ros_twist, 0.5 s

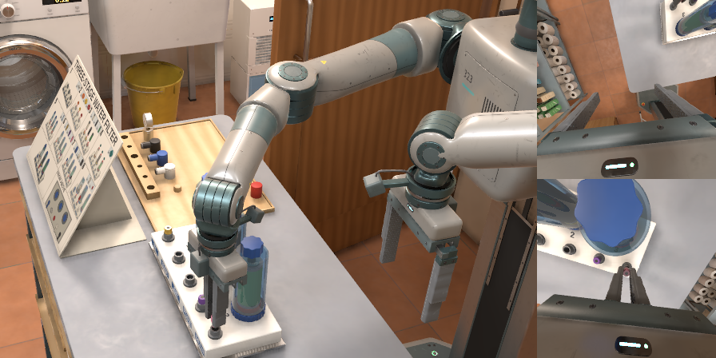R 708 129 90, 0 0 -100, -23 97 0, 15. L 468 354 306, 0 0 -100, 0 -100 0, 128. Base. Camera 1021 1113 1110, -31 -76 -57, -94 34 6

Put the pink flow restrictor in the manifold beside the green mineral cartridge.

right_twist: {linear: {x: 0.000, y: 0.001, z: -0.037}, angular: {x: 0.00, y: 0.00, z: 0.00}}
right_gripper: {position: 0.009}
left_twist: {linear: {x: 0.000, y: 0.000, z: 0.000}, angular: {x: 0.00, y: 0.00, z: 0.00}}
left_gripper: {position: 0.128}
cmd_vel: {linear: {x: 0.000, y: 0.000}, angular: {z: 0.000}}
